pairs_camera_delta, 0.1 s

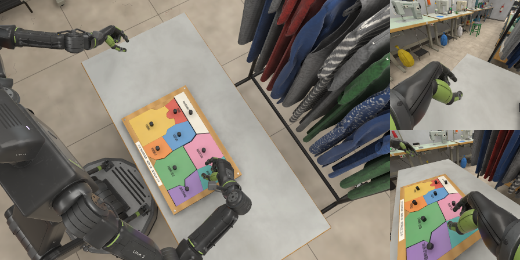R 41 144 1265, -59 9 80, 28 -91 31, 17, tips 15 24 125, 15 69 126, 6 43 74, -10 40 66, -22 38 59. L -287 -349 1400, 63 34 69, -16 94 -31, 17, tips 15 -24 125, 15 -69 126, 7 -43 74, -10 -40 66, -21 -39 60. Base. Camera 1336, 0 -32 -95

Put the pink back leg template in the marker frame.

R: position x=+0 y=+44 z=-22 rotation rx=+0.3 ry=+2.1 rz=+8.8 grip=+1 thumb thumb_x=+0 thumb_y=+0 thumb_z=+0 index index_x=+0 index_y=+0 index_z=+0 middle middle_x=+0 middle_y=+0 middle_z=+0 ring ring_x=+0 ring_y=+0 ring_z=+0 little little_x=+0 little_y=+0 little_z=-1 | L: position x=+0 y=+0 z=+0 thumb thumb_x=+0 thumb_y=+0 thumb_z=+0 index index_x=+0 index_y=+0 index_z=+0 middle middle_x=+0 middle_y=+0 middle_z=+0 ring ring_x=+0 ring_y=+0 ring_z=+0 little little_x=+0 little_y=+0 little_z=+0 | base forward=+0 left=+0 turn_left=+0.0
